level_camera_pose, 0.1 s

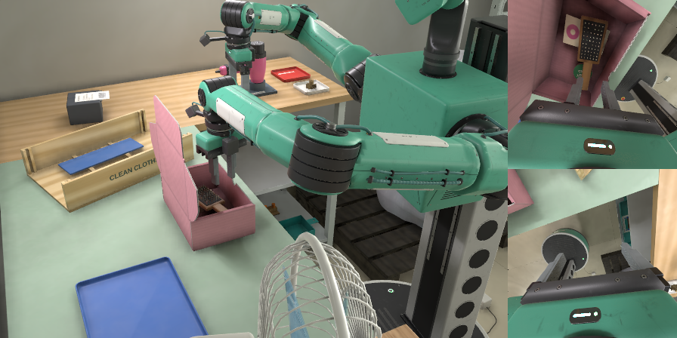R -46 526 1370, 0 100 0, -31 0 95, 110. L -76 614 1021, 1 100 1, 78 -1 63, 36. Base. Camera 733, 0 50 86, 100 1 0
R488631593500600500469500595110 L481654505501600501578499563036 B500500500

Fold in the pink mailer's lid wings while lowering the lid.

hold
